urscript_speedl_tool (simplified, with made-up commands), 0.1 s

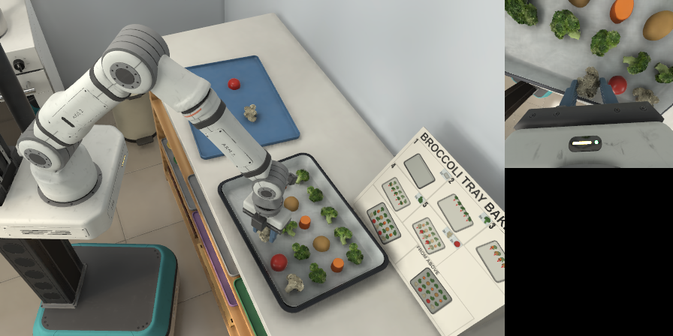R 68 975 577, 0 100 0, 82 0 -58, 40. Base. Camera 1030, 3 78 63, 100 -4 0

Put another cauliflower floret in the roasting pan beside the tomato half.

speedl(in_tool([-0.001, 0.002, 0.079, 0.00, 0.00, 0.00]), a=5)
rq_move(165)
set_base([0.000, 0.000, 0.00])
